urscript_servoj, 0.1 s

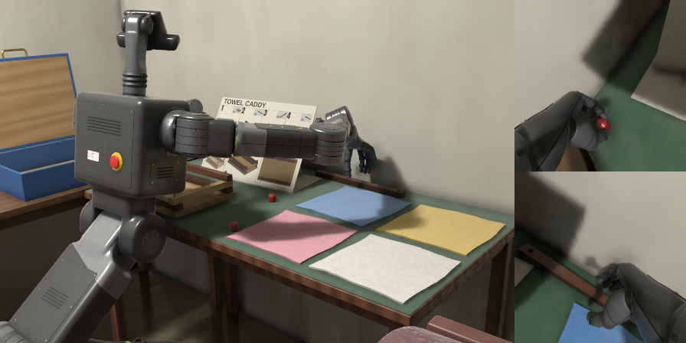R joints 89 45 -80 74 -123 61 -137, 687 -309 818, 2 0 -100, 99 -13 2, 57, tips 15 11 125, 21 84 126, 4 82 125, -12 81 121, -28 83 110. L joints 89 40 -83 48 97 -49 -23, 711 336 779, 0 0 -100, -91 42 0, 14, tips 15 -32 124, 25 -62 126, 6 -61 124, -10 -43 56, -22 -42 51. Torso joints 181. Base. Camera -843 -1183 1349, 73 62 -29, 64 -77 -3
servoj([1.5549, 0.7802, -1.3918, 1.2984, -2.1400, 1.0589, -2.3954]) # right
rq_move(105) # right
set_thumb([0.015, 0.011, 0.125]) # right
set_index([0.021, 0.084, 0.126]) # right
set_middle([0.004, 0.082, 0.125]) # right
set_ring([-0.012, 0.081, 0.121]) # right
set_little([-0.028, 0.083, 0.110]) # right
servoj([1.5485, 0.6899, -1.4441, 0.8333, 1.6947, -0.8630, -0.3958]) # left
rq_move(218) # left
set_thumb([0.015, -0.032, 0.124]) # left
set_index([0.025, -0.062, 0.126]) # left
set_middle([0.006, -0.061, 0.124]) # left
set_ring([-0.010, -0.043, 0.056]) # left
set_little([-0.022, -0.042, 0.051]) # left
set_torso([0.181])
set_base([0.000, 0.000, 0.0000])

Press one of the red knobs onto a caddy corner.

servoj([1.5499, 0.7745, -1.3920, 1.2935, -2.1484, 1.0466, -2.3884]) # right
rq_move(132) # right
set_thumb([0.015, 0.017, 0.125]) # right
set_index([0.021, 0.079, 0.125]) # right
set_middle([0.004, 0.077, 0.125]) # right
set_ring([-0.012, 0.076, 0.121]) # right
set_little([-0.028, 0.079, 0.110]) # right
rq_move(255) # left
set_thumb([0.019, -0.061, 0.113]) # left
set_index([0.021, -0.043, 0.118]) # left
set_middle([0.005, -0.049, 0.119]) # left
set_ring([-0.010, -0.042, 0.056]) # left
set_little([-0.021, -0.041, 0.051]) # left
